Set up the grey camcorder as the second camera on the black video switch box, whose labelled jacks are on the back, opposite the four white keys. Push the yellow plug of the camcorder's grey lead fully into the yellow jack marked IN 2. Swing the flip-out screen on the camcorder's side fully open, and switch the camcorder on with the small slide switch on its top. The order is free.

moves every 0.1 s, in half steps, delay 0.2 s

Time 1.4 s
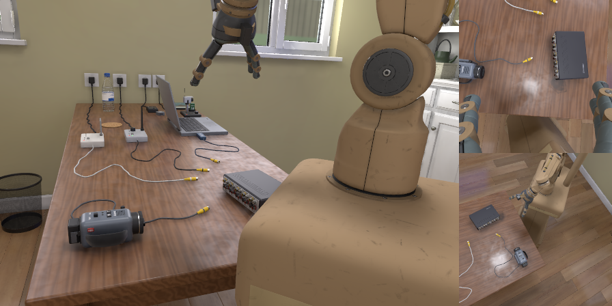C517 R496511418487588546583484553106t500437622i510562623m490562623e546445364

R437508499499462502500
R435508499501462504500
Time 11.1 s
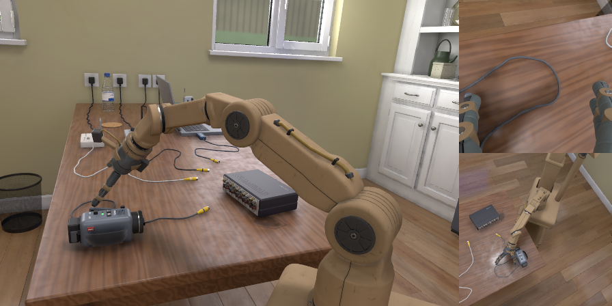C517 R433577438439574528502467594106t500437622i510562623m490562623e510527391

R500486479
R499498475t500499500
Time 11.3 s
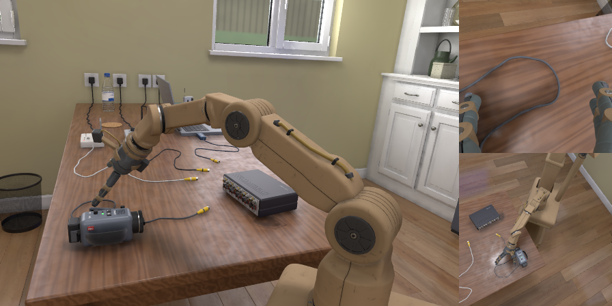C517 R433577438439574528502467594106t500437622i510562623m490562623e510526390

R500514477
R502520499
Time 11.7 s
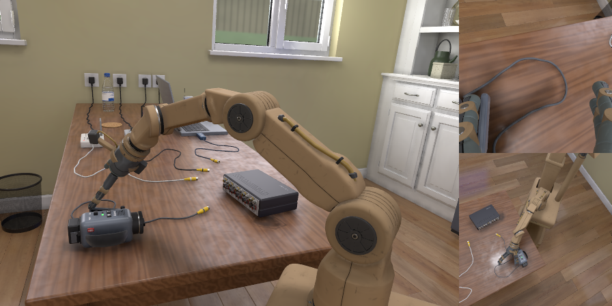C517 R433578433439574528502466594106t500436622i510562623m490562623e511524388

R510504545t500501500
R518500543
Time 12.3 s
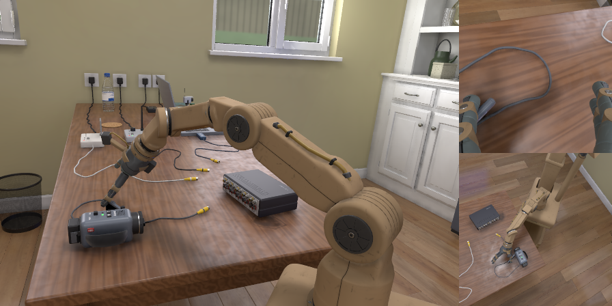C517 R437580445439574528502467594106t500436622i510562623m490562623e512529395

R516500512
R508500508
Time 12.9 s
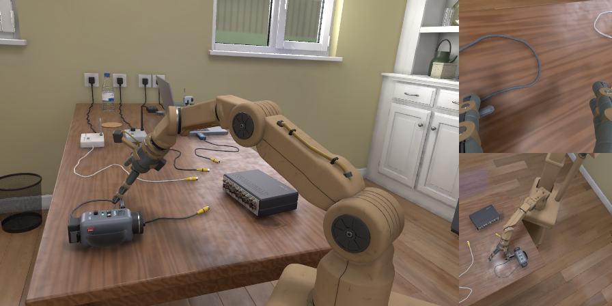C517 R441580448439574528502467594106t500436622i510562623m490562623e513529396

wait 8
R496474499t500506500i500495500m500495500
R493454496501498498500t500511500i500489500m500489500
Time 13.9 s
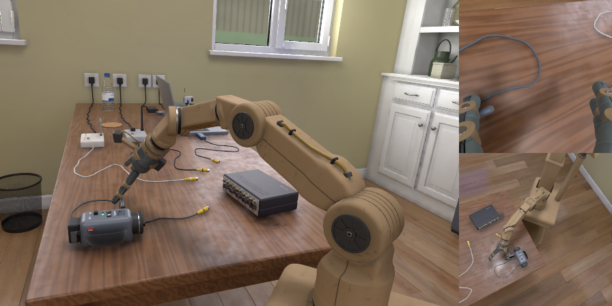C517 R441580448439574528502467594106t500436622i510562623m490562623e514528396

R510464497505494488500t500511500i500489500m500489500
R532486502509490479500t500509499i500490499m500490499
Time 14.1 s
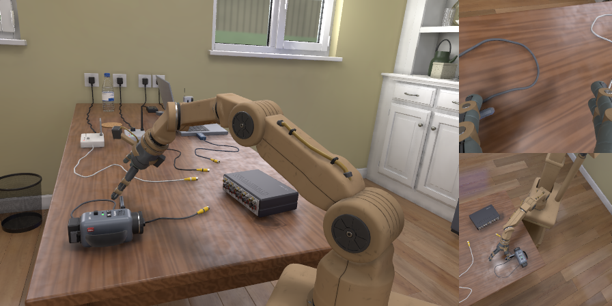C517 R440574447440575528502466594100t500442623i510557624m490557624e513528396

R544506502511486472500t500507500i500489499m500489499
R548518501512486470500t500506499i500489495m500489495
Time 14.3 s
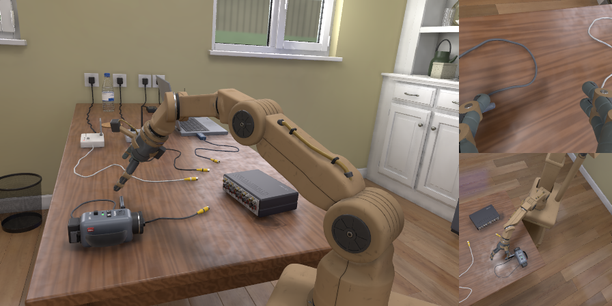C517 R443573447445578528495463593087t500449623i510550623m490550623e514527395

R551522498512486468500t500506499i500488490m500488490
R553522498512484468500t500506497i500488487m500488487
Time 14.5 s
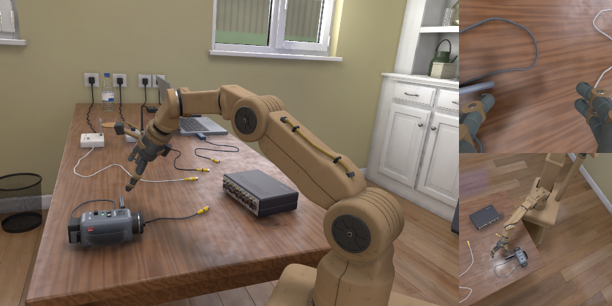C517 R449575448452583529486460590075t500453623i510542622m490542622e515525395

R553522498510484468500t500507493i500489490m500489490
R553520498510484468500t500508491i500489495m500489495
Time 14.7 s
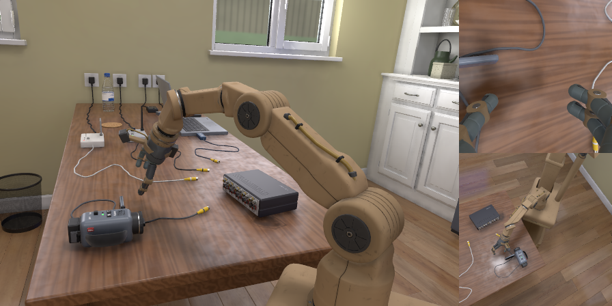C517 R455577447461587531475458587063t500457621i510534614m490534614e516523394

R555518497508482469500t500511489i500490499m500490499
R555518497507482467500t500510492i500495500m500495500
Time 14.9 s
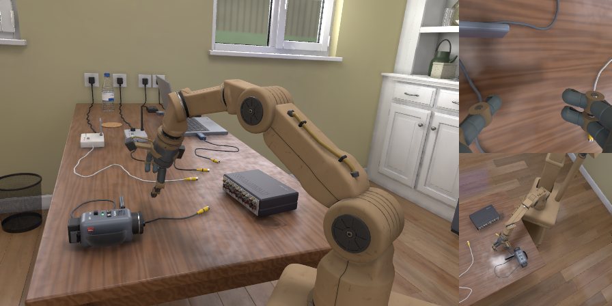C517 R461579447469590532465458584051t500462616i510527610m490527610e517521393

R555520497507482467500t500508496i500495500m500495500
R555518497508482469500t500506499i500496500m500496500
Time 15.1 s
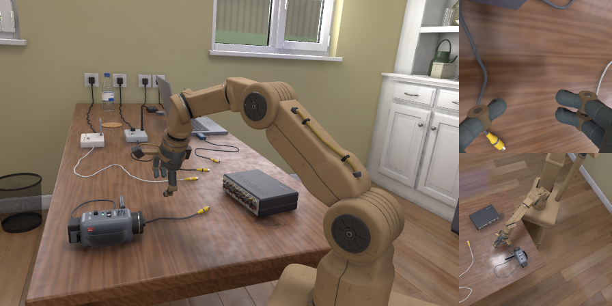C517 R467581447478592532454461580039t500469610i510522610m490522610e518519392

R557516497506482469500t500505500
R557514497506480469500t500508500
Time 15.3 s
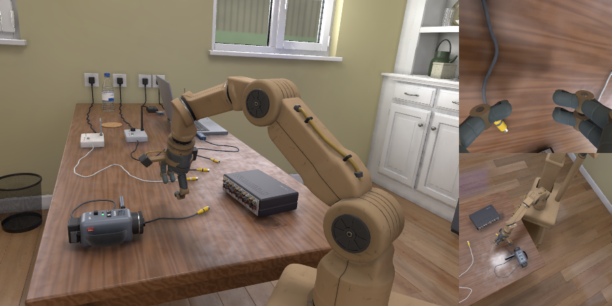C517 R474583446486593534444464575033t500473609i510520609m490520609e519517391

R553514496504482470500t500505499i500498499m500498499
R546514495503484472500t500510496i500494497m500494497
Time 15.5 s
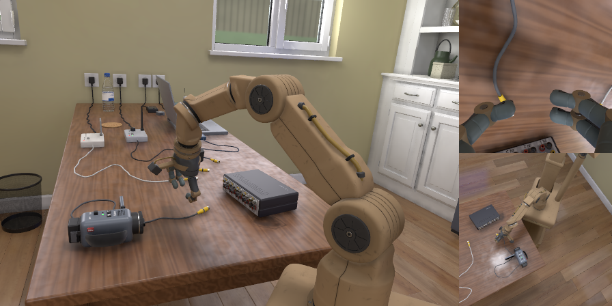C517 R480585446494593536435469569028t500476609i510519609m490519609e520516390

R539510498502486479500t500502500i500499500m500499500
R531508498501488483500t500503499i500496499m500496499
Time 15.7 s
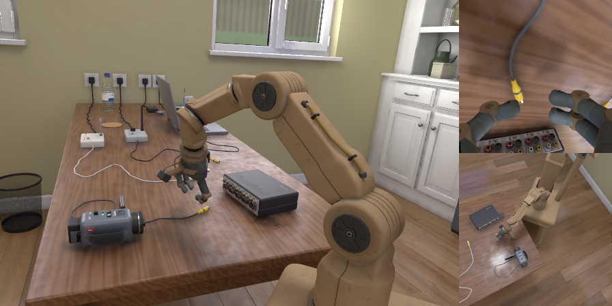C517 R485586445501593537428476564022t500481607i510517608m490517608e521515390

R516506500501494489500t500498501i500502501m500502501
R504502501
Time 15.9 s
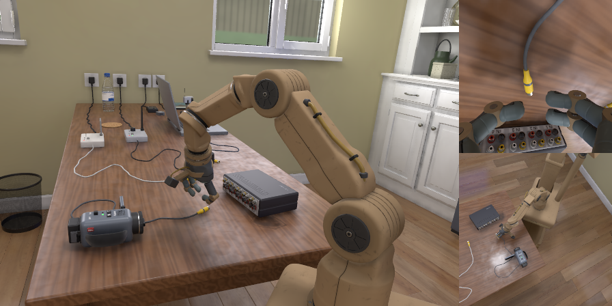C517 R489587445505593538423480561019t500483607i510516608m490516608e521514389

Ri500503501m500503501
R500500500
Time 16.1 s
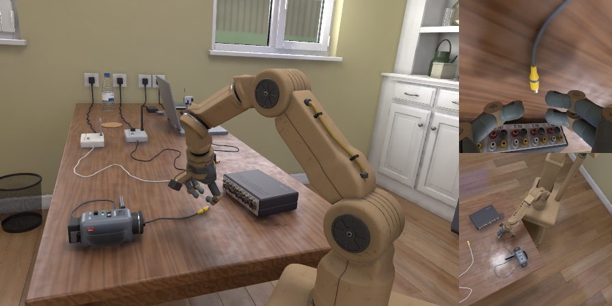C517 R490587445507592538422481560021t500481608i510517609m490517609e521514389

R501502502
R498518507
R497534511
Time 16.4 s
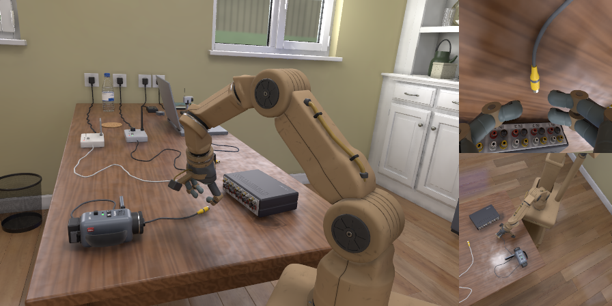C517 R490588445507592538422481560022t500481608i510518609m490518609e521514389

R497536511500502500500
R496530509
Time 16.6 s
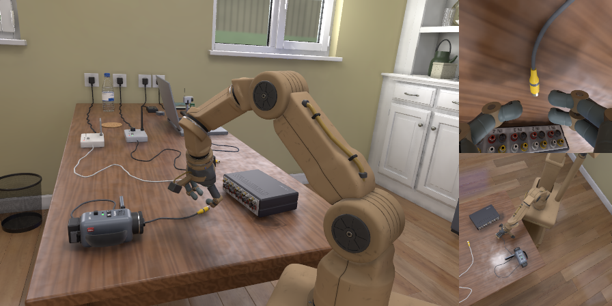C517 R489591446507592538422481560022t500481608i510518609m490518609e520516391

R499524504
R501518502
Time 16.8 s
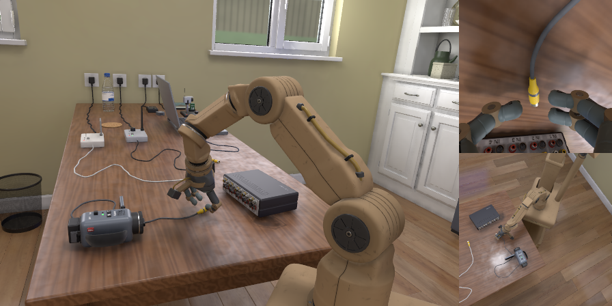C517 R489595447507592538423481561022t500481608i510518609m490518609e519518392

R500516500
R500512500
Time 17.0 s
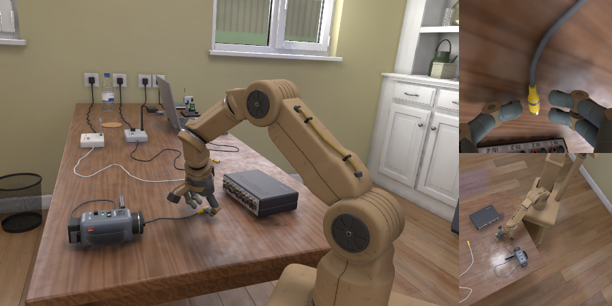C517 R489597447507592538423481561022t500481608i510518609m490518609e518519393

R500508500t500500501
Rt500499502
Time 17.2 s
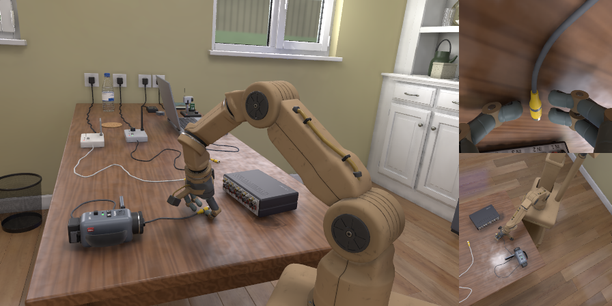C517 R489598447507592538423481561021t500482606i510518609m490518609e518519393

Rt500498503
hold
Rt500501503i500497500m500497500
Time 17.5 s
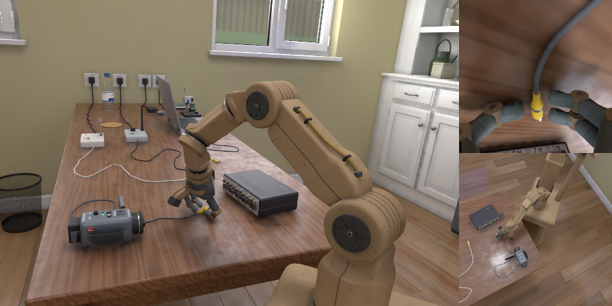C517 R489598447507592538423481561021t500483606i510518609m490518609e518520393

Rt500503502i500495500m500495500
Ri500495500m500495500
Rt500503501i500495500m500495500
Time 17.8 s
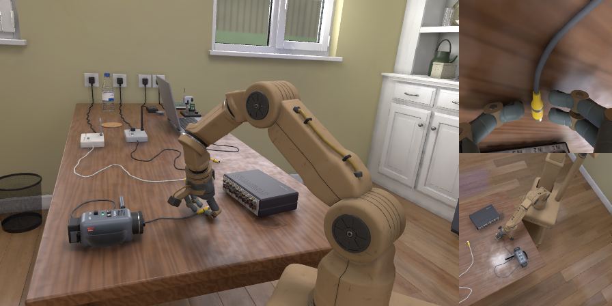C517 R490598447507592538423481561019t500483607i510517609m490517609e518519393

Ri500495500m500495500
Rt500502501i500495500m500495500
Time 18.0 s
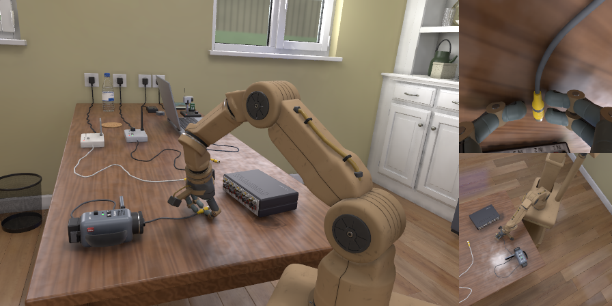C517 R489598446507592538423481561014t500485607i510513609m490513609e518519393

Rt500502501i500495500m500499500
Rt500503501i500495500m500501500
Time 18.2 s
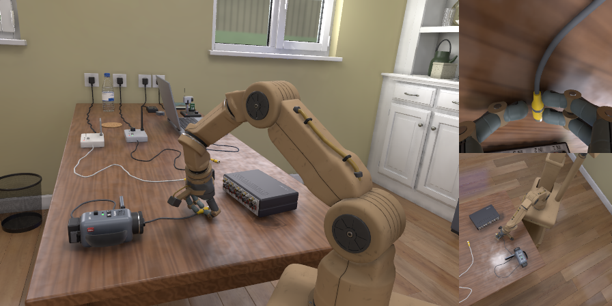C517 R489598447507592538423481561010t500487607i510511609m490511609e518520393

Rt500503501
Rt500501500i500499500m500498499
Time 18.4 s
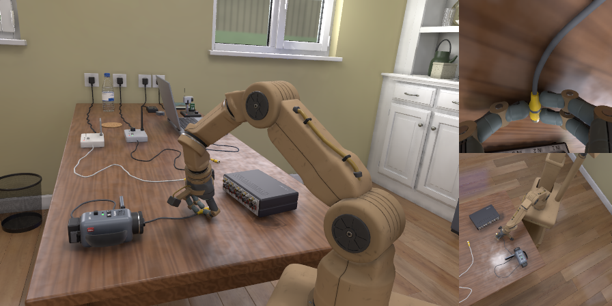C517 R489598447507592538423481561007t500488607i510509609m490510609e518520393

Rt500504497i500495498m500493497
Rt500509493i500491495m500489494
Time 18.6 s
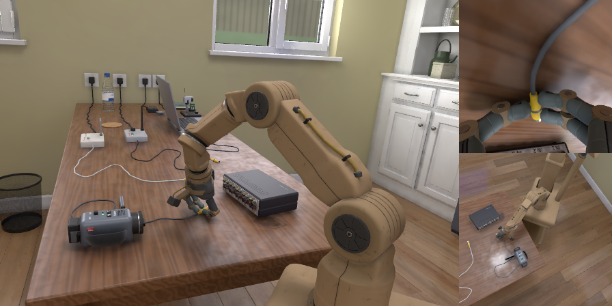C517 R489598447507592538423481561006t500490608i510508609m490511609e518519393

Rt500510493i500490495m500488494
Rt500511493m500487493
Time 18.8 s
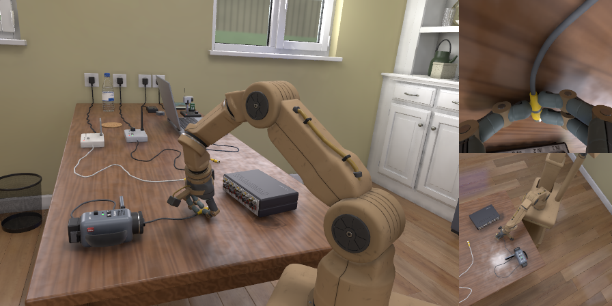C517 R489598447507592538423481561005t500490607i510508608m490510609e518520393

hold
hold
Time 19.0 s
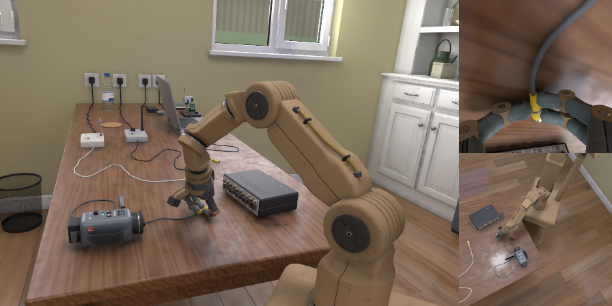C517 R489598447507592538423481561005t500490607i510507608m490510609e518520393

R501494502
R501484502
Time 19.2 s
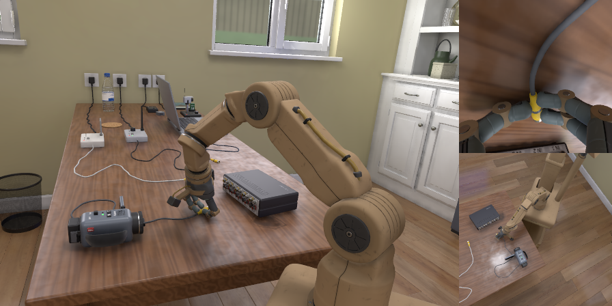C517 R489598447507592538423481561005t500490607i510507608m490510609e518520393

R499478504503506503500t500510493i500493496m500488494
R500476508508512508500t500508495i500495497m500490495
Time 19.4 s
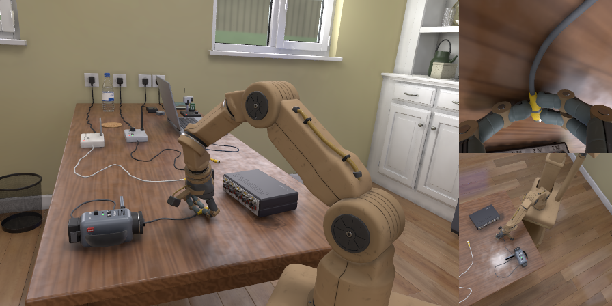C517 R489597447507592538423481561004t500490607i510507608m490510609e519519392

R505474517514516513500
R508474529517520516500
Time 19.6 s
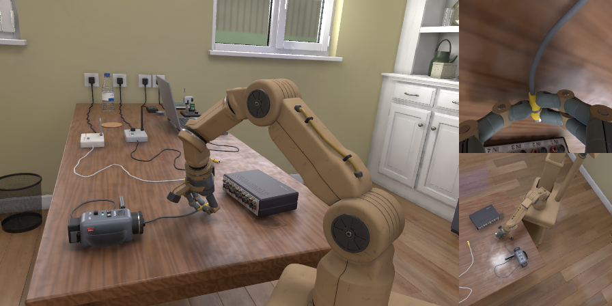C517 R489594447507592539425478563004t500490607i510507608m490510610e519517392

R511478540517522516500
R515486548519522516500
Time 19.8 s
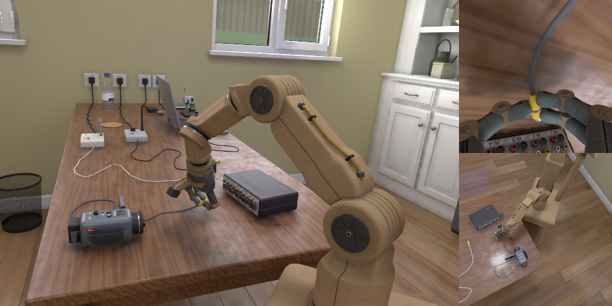C517 R490591450504589544431470566004t500489608i510507608m490510610e521516391

R518492549519522516500t500509494m500490494
R519496545517522516500t500510493i500493496m500489493
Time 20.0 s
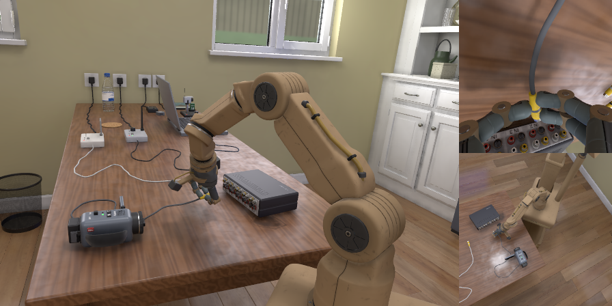C517 R491589455503587550439462570004t500489608i510507608m490510610e522516392

R518500536516518514500t500511492m500488493
R518502526513514511500t500512491i500492495m500488492
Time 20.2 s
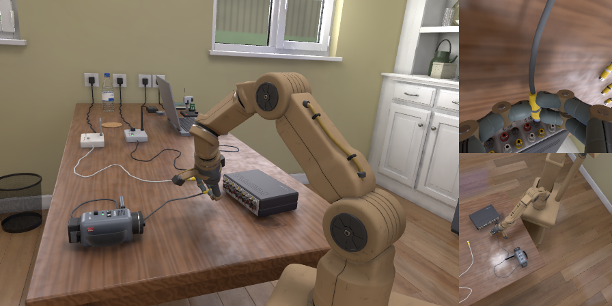C517 R493588460502583555448454572004t500489608i510507608m490510610e523516393

R516502519508512508500t500510492i500493496m500489493
R514502513506508507500t500508495i500495498m500491495
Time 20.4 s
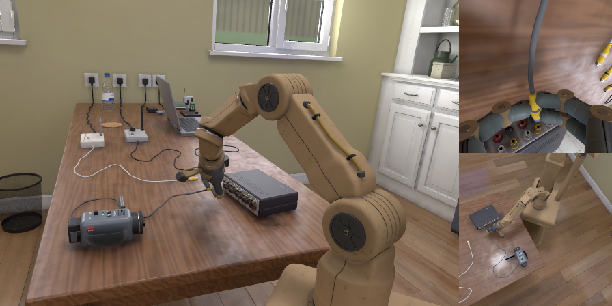C517 R495588464502580560455447572004t500489608i510507608m490510610e524516394

R510502506
Rm500491494
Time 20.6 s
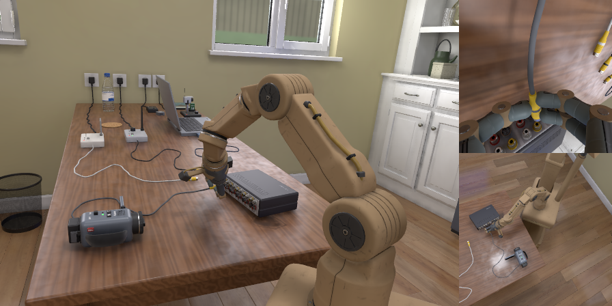C517 R497589465502579562460444572004t500489607i510507608m490510610e524516395

Rt500508494i500495497
hold
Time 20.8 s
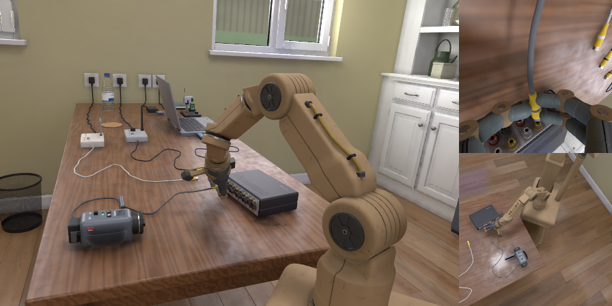C517 R498589466501578563461443572004t500489608i510507609m490510610e525516395

R499500502500502500500
R497502503503508503500
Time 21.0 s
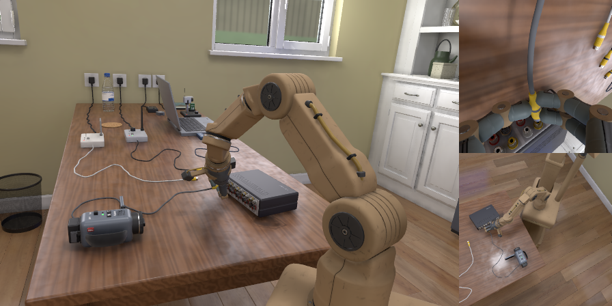C517 R498589466502578563460443572004t500489608i510507609m490510610e525516395

R497502505504512505500
R499502504501510504500
